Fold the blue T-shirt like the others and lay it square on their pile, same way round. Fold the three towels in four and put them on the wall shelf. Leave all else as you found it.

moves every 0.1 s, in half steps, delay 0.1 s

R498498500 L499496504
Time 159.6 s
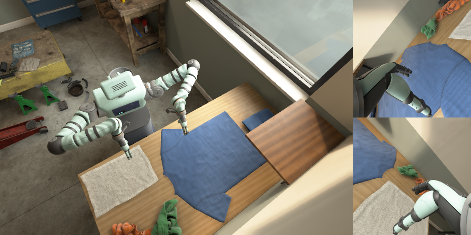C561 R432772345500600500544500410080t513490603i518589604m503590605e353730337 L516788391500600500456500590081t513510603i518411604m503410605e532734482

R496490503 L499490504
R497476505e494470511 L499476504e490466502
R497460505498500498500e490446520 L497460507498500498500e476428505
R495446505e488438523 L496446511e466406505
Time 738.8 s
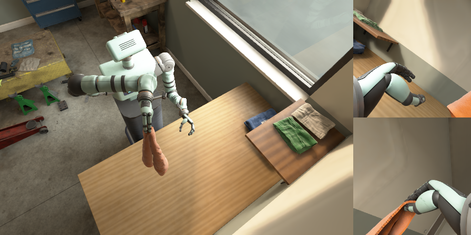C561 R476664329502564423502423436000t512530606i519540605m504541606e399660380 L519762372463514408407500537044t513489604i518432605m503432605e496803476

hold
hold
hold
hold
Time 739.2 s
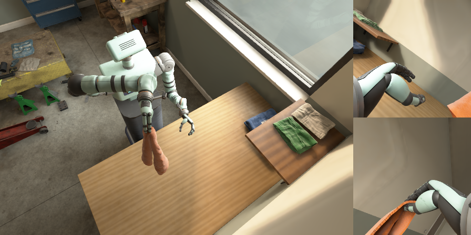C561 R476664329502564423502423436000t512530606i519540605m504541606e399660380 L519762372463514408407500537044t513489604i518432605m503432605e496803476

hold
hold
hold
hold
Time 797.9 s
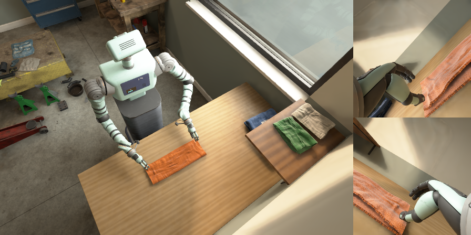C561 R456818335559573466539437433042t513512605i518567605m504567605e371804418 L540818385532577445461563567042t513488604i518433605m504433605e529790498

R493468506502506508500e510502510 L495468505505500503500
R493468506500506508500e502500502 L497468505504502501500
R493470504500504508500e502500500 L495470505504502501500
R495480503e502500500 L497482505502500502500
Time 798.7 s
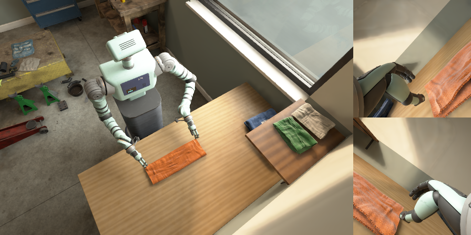C561 R454810336551578464540441430042t513512605i518567605m504567605e375804422 L539810386529581449460559570042t513488604i518433605m504433605e533786498

hold
B499502494
B497507484
B494512472
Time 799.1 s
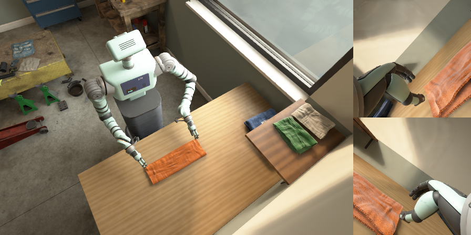C561 R453810336550578463539442429042t513512605i518567605m504567605e375804422 L538810385529581449461559571042t513488604i518433605m504433605e534786498

B492517461
B490521452
B488524443
B487527436
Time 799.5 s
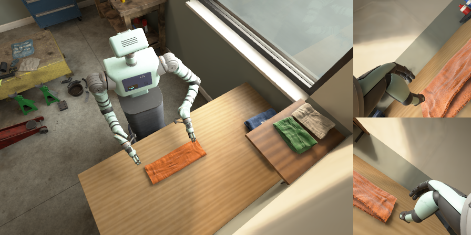C561 R442810342545578457530441425042t513512605i518567605m504567605e376804435 L533810380522581445470559575042t513488604i518433605m504433605e541786492

B487530430
B486532427
B485533424
B485533423
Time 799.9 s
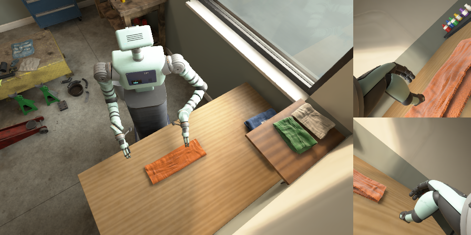C561 R425810353535578448513441420042t513512605i518567605m504567605e380804458 L521810371509581442487559580042t513488604i518433605m504433605e554786479

B486532425
B487531428
B487529433
B488526439
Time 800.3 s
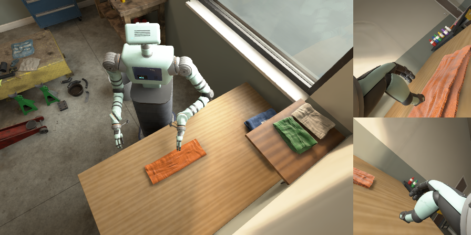C561 R410810369522578442494441419042t513512605i518567605m504567605e390804482 L508810364496581441505559581042t513488604i518433605m504433605e565786462

B490523447
B491519456
B493514466
B495510477
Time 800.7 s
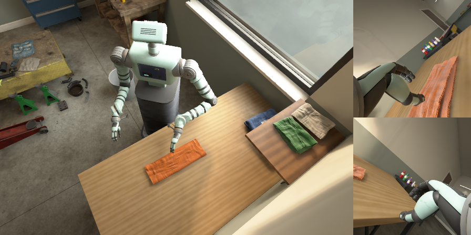C561 R403810382513578439482441421042t513512605i518567605m504567605e401804497 L499810362487581443518559579042t513488604i518433605m504433605e570786448

B497505488
hold
hold
hold
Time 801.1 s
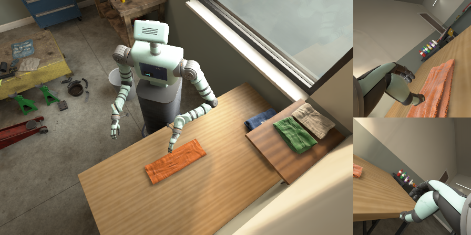C561 R401810384511578439480441422042t513512605i518567605m504567605e404804501 L496810361485581443520559578042t513488604i518433605m504433605e570786445

hold
hold
L503500495505510497500t500503500i500497500m500497500
L506502489511520492500t500509500i500491500m500491500
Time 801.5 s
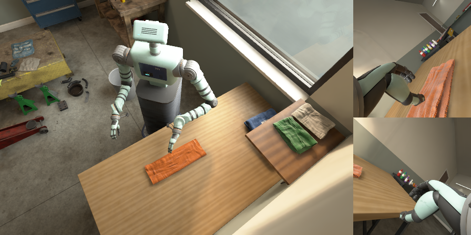C561 R401810384511578439480441422042t513512605i518567605m504567605e404804501 L496810361485581444521558578042t513488604i518433605m504433605e571786445

L507504484512522489500t500512500i500489500m500489500
L507504484512522491500
L507502486514522491500t500505500
L507502486514522491500
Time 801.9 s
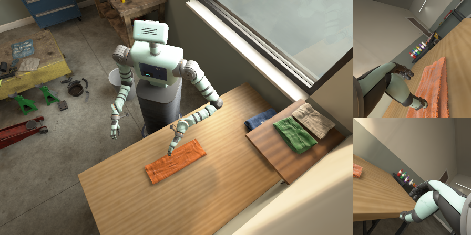C561 R401810384511578439480441422042t513512605i518567605m504567605e404804501 L498812358482587454538549578064t513499605i518422605m504423605e577776436

L507502486512522491500
L507502484512522489500
L507502484514524489500
L505504487514524491500
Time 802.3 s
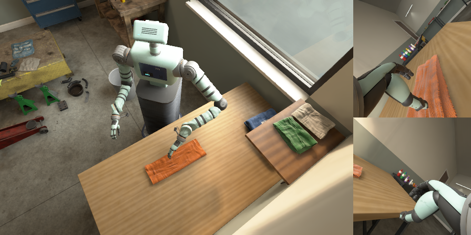C561 R401810384511578439480441422042t513512605i518567605m504567605e405804501 L499814354483592466555538574065t512500605i518422605m504422605e580764426

L505504487512522491500
L505502487512522491500
L505502487514522491500
L503504487514522491500
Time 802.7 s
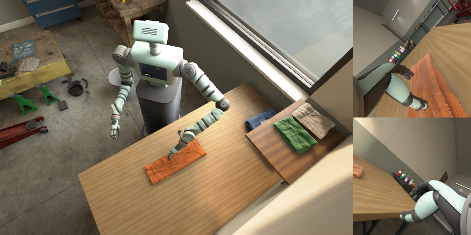C561 R401810384511578439480441422042t513512605i518567605m504567605e405804501 L501816351484596478570526567065t512500605i518422605m504422605e579750416

L503504487514522491500
L502506489512522491500
L505504487512522489500
L509500484512520487500
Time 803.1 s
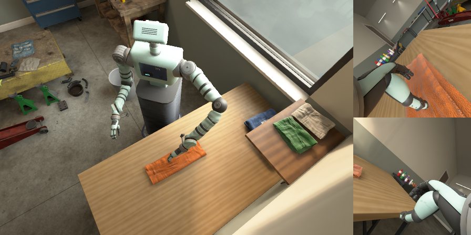C561 R401810384511578439480441422042t513512605i518567605m504567605e405804501 L501818348487599490581516556065t513500605i518422605m504422605e568731402

L510494488506512491500
L504496499
L503498505502502498500
hold
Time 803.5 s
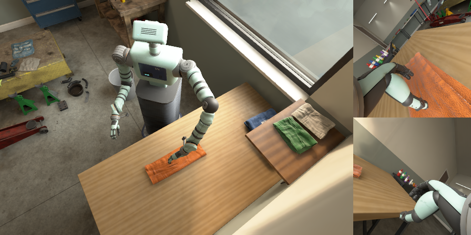C561 R401810384511578439480441422042t513512605i518567605m504567605e405804501 L503818346492600495586510550065t513500605i518422605m504422605e552718394

hold
hold
hold
L496498503
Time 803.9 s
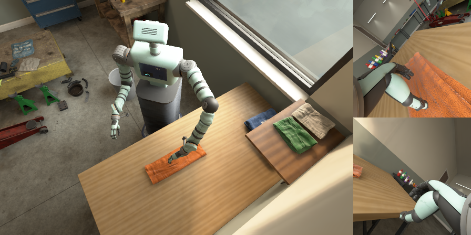C561 R401810384511578439480441422042t513512605i518567605m504567605e405804501 L503818346492600495586509550065t513500605i518422605m504422605e551718394

L497498505
hold
hold
hold
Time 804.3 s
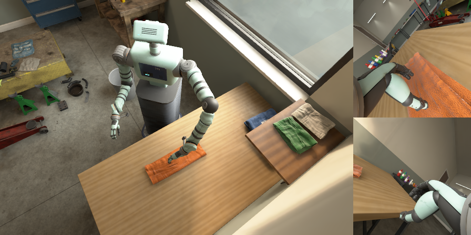C561 R401810384511578439480441422042t513512605i518567605m504567605e405804501 L503818346492600495586509550065t513500605i518422605m504422605e551718394

L498510500502500498500e498514498
L498524500503500495500e491522496
L498526498503500495500
L498526500503500495500
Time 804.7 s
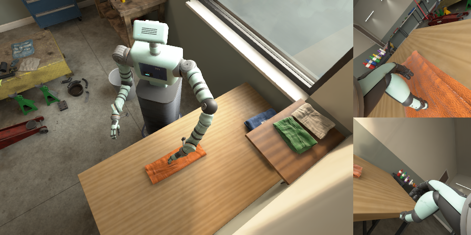C561 R401810384511578439480441422042t513512605i518567605m504567605e405804501 L503822346494600497587506550065t513500605i518422605m504422605e550720393

L498524500501500496500
L498520500501500496500
L500514502e496518499
L500510502e502520500
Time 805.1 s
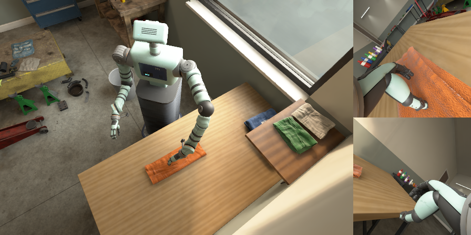C561 R401810384511578439480441422042t513512605i518567605m504567605e405804501 L503828346497600499587503550065t513500605i518422605m504422605e546724392

L500508502
L498508502
hold
hold
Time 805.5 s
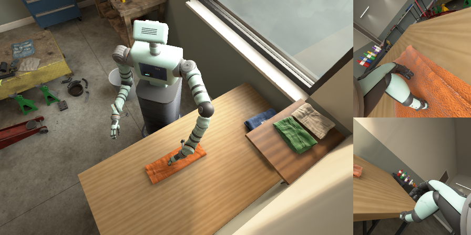C561 R401810384511578439480441422042t513512605i518567605m504567605e405804501 L503830346498600499587503550066t512500605i518422605m504422605e547727392

L500500502t500498500i500504500m499503500
Lt500495500i500506500m500505500
Li500506500
Lt500495500i500506500m500505500
Lt500495500i500506500m500505500
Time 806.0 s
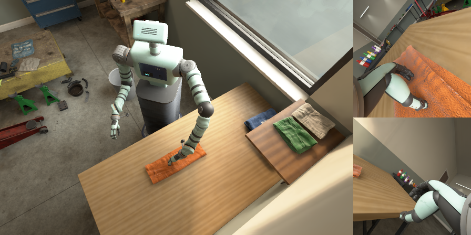C561 R401810384511578439480441422042t513512605i518567605m504567605e405804501 L503830346498600499587503550060t512499604i518426605m504426605e547727392

Lt500494500i500506500m500505500
Li500506500m500505500
Lt500494500i500505500m500505500
Lt501494500i500505500m500505500
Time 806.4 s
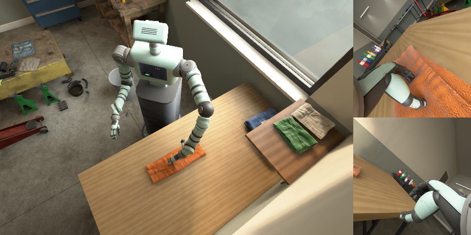C561 R401810384511578439480441422042t513512605i518567605m504567605e405804501 L503830346498600499587503550052t512496604i518432605m504431605e547727392

Lt501494500i500505500m500505500
Lt501494500i500505500m500505500
Lt500494500i500505500m500505500
Lt500494500i500505500m500505500
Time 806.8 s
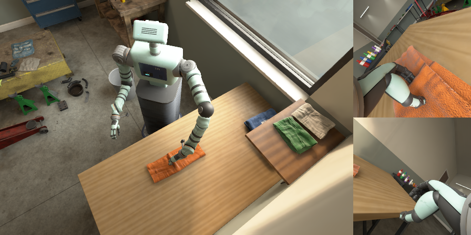C561 R401810384511578439480441422042t513512605i518567605m504567605e405804501 L503830346498600499587503550043t512492604i518437605m504436605e547727392

Lt500494500i500505500m500505500
Lt500494500i500505500m500505500
Li500505500m500505500
Lt500494500i500505500m500505500
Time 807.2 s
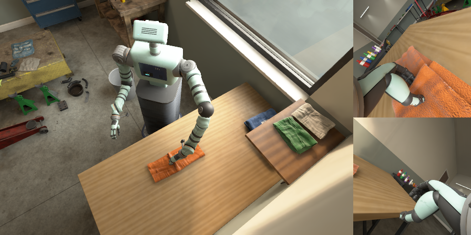C561 R401810384511578439480441422042t513512605i518567605m504567605e405804501 L503830346498600499587503550034t512488604i518441605m504442605e547727392

Li500505500m500505500
Lt500494500i500506500m500505500
Lt501494500i500506500m500505500
Li500506500m500505500
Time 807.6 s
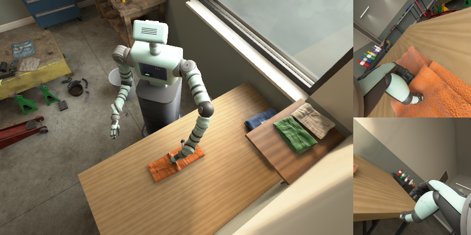C561 R401810384511578439480441422042t513512605i518567605m504567605e405804501 L503830346498600499587503550026t512485604i518446606m504447605e547727392

Lt501494500i500507500m500505500
Lt500494500i500507500m500506500
Lt500493500i500508499m500506500
Lt500492500i500509498m500506499
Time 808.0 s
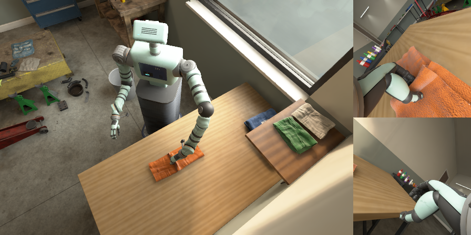C561 R401810384511578439480441422042t513512605i518567605m504567605e405804501 L503830346498600499587503550017t512482605i518452607m504452606e547727392

Lt500497499m500507499
Li500507498m500507499
Li499502499m500507499
Lt501488498i499506498m500502498
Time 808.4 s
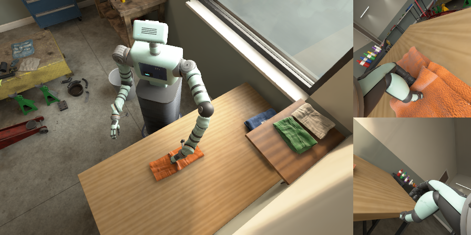C561 R401810384511578439480441422042t513512605i518567605m504567605e405804501 L503830346498600499587503550012t512482605i519458606m504457606e547727392

Lt502477495i498511495m500505496
Lt503468490i497517492m501507495
Lt503467488i497518490m501509494
L500500502500500500500t503468488i496519490m501510495
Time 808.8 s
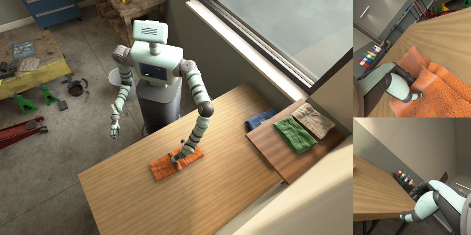C561 R401810384511578439480441422042t513512605i518567605m504567605e404804501 L503830346498600499587503550008t513479605i519459605m504458605e547727392

hold
hold
L498500502
Lt503469488
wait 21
L498492502
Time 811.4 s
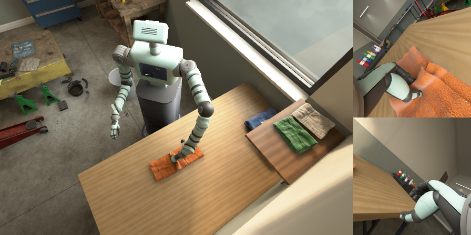C561 R401810384511578439480441422042t513512605i518567605m504567605e405804501 L503830346498600499587502550007t513478605i518459605m507458606e547727392

L498484502
L500480502
L501478504i497520489m497510494
L501476504
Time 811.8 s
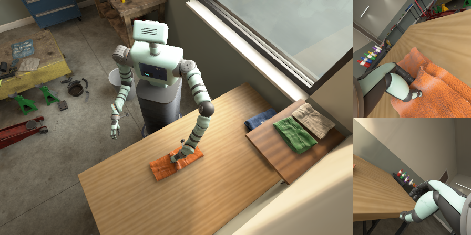C561 R401810384511578439480441422042t513512605i518567605m504567605e404804501 L503827346498600499587502550007t513478605i518459605m507458606e547725392

L501476504
L501476504t503469488
L500474502
L500466502
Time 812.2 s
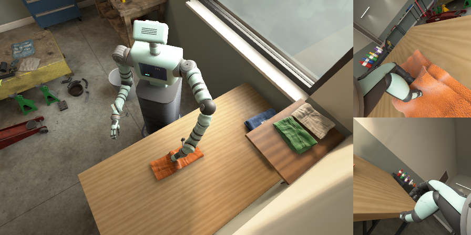C561 R401810384511578439480441422042t513512605i518567605m504567605e405804501 L503823346498600499587503550006t513478605i518459605m507458606e548721392

L500458502498500502500
L501454504
L501452504498500502500
L501452504
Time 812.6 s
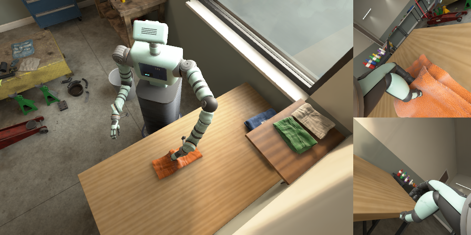C561 R401810384511578439480441422042t513512605i518567605m504567605e405804501 L504816346497600498587504550006t513478605i518459605m507458606e550714394

L499454504500500502500e508468511
L500454502498500502500m497511494
L500452502
L501452504500500502500
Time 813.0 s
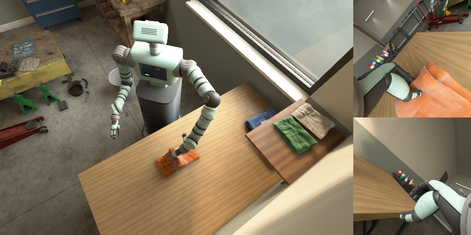C561 R401810384511578439480441422042t513512605i518567605m504567605e405804501 L504805346495600497586506550006t513477605i518459605m507458606e552706396

L501452504500500502500e509472512
L499452504498500502500
L500452502
L500454502498500502500e505474513
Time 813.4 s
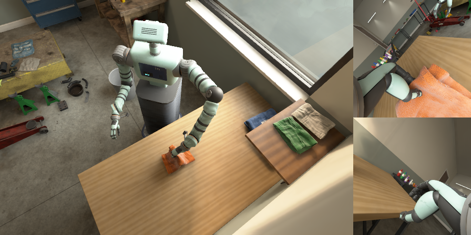C561 R401810384511578439480441422042t513512605i518567605m504567605e405804501 L504795346494600496586507550006t512477605i518459605m505458606e554699399

L500454502e509478514
L501454504498500502500
L501452504498500502500
L501452504497500505500
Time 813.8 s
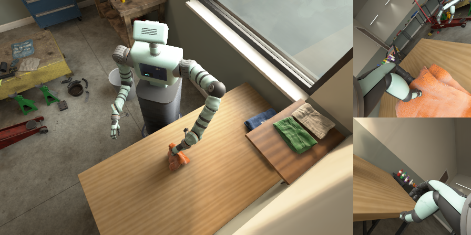C561 R401810384511578439480441422042t513512605i518567605m504567605e405804501 L504786347492600495586509550006t512477605i518459605m505457606e556693403

L501452504497498507500
L503454504497498507500
L503454504495498507500
L503452504495498507500
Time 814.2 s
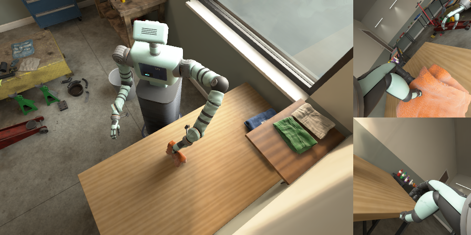C561 R401810384511578439480441422042t513512605i518567605m504567605e405804501 L505776347488599493585514551006t512477605i518458605m505457606e559688407

L501452506497498505500
L501452506497498505500
L501456504495498507500
L500472502
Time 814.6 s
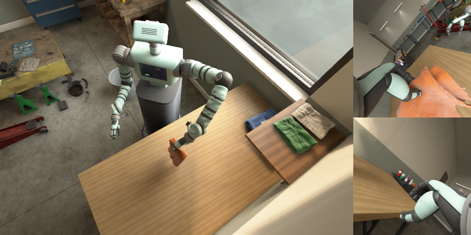C561 R401810384511578439480441422042t513512605i518567605m504567605e404804501 L505766347484598490583519552006t512477605i518458605m505457607e564685413

hold
L498496502
hold
hold
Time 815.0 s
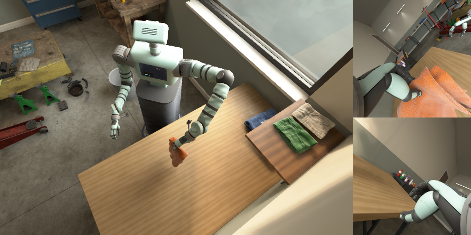C561 R401810384511578439480441422042t513512605i518567605m504567605e404804501 L505763347482598489583521552006t512476605i518458606m505457607e566685414

hold
hold
hold
L500494502
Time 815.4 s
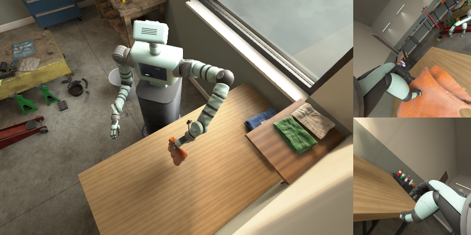C561 R401810384511578439480441422042t513512605i518567605m504567605e405804501 L505763347482598489583521552006t512476605i518458606m505457607e566685414

hold
hold
hold
hold
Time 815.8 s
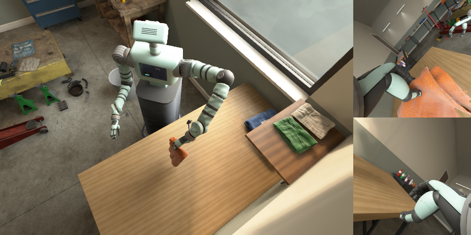C561 R401810384511578439480441422042t513512605i518567605m504567605e404804501 L506763347482598489583521552006t512476605i518458606m505457607e566685414

hold
hold
hold
hold
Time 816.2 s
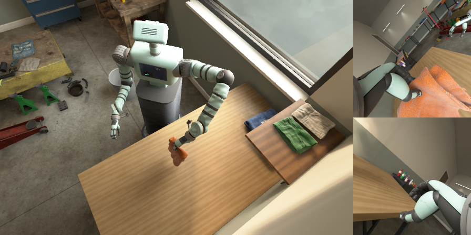C561 R401810384511578439480441422042t513512605i518567605m504567605e405804501 L506762347482598489583521552006t512476605i518458606m505457607e566685414

hold
hold
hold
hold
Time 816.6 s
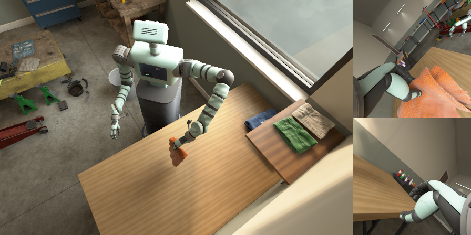C561 R401810384511578439480441422042t513512605i518567605m504567605e405804501 L506763347482598489583521552006t512476605i518458606m505457607e566685414

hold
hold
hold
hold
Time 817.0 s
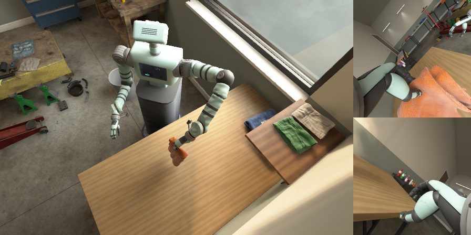C561 R401810384511578439480441422042t513512605i518567605m504567605e405804501 L506763347482598489583521552006t512476605i518458606m505457607e566685414

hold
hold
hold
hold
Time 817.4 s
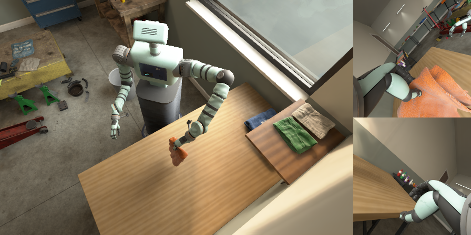C561 R401810384511578439480441422042t513512605i518567605m504567605e405804501 L506763347482598489583521552006t512476605i518458606m505457607e566685414

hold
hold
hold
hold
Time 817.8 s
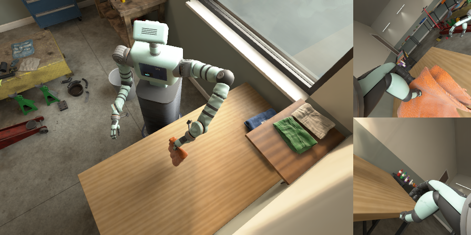C561 R401810384511578439480441422042t513512605i518567605m504567605e405804501 L506763347482598489583521552006t512476605i518458606m505457607e566685414

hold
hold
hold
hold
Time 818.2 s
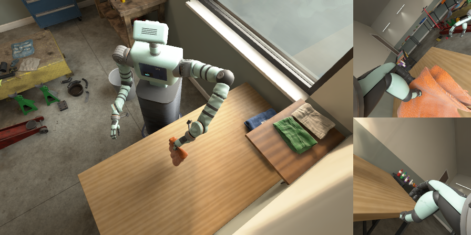C561 R401810384511578439480441422042t513512605i518567605m504567605e405804501 L506763347482598489583521552006t512476605i518458606m505457607e566685414

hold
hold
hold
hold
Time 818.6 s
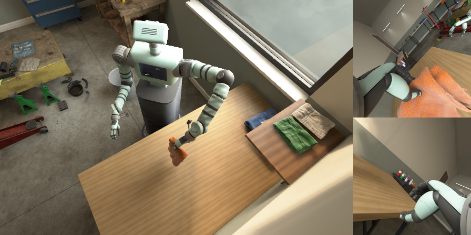C561 R401810384511578439480441422042t513512605i518567605m504567605e405804501 L506763347482598489583521552006t512476605i518458606m505457607e566685414

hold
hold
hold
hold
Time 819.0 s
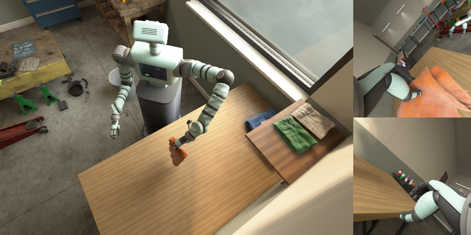C561 R401810384511578439480441422042t513512605i518567605m504567605e405804501 L506763347482598489583521552006t512476605i518458606m505457607e566685414

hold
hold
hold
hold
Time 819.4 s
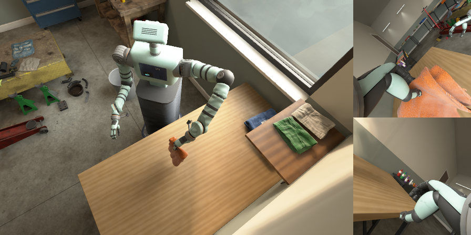C561 R401810384511578439480441422042t513512605i518567605m504567605e405804501 L506763347482598489583521552006t512476605i518458606m505457607e566685414

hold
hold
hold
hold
